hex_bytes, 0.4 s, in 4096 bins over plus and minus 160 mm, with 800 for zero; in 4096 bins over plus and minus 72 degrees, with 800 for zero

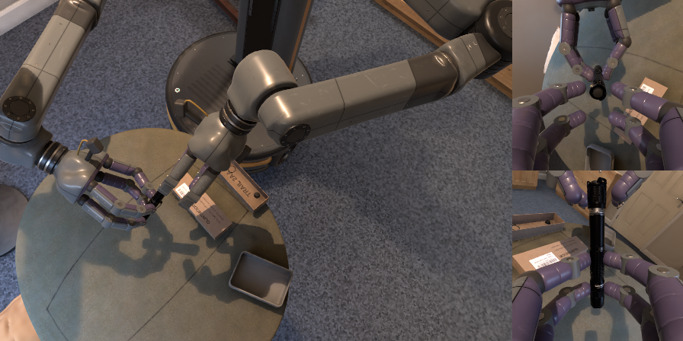R -143 793 243, 85 37 -36, -16 -48 -86, 11, tips 22 -15 175, 22 15 175, -22 16 175, -22 -18 175. L -69 720 266, -50 79 -34, 27 52 81, 31, tips 22 25 176, 22 -25 176, -22 -25 176, -22 25 176. Camera 894, 9 92 39, 100 -10 0

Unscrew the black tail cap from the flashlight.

800800800800800800FFC80E8018017F38078078008008008008008008257758027FE800B66CBD800800800800800800800800800800800800
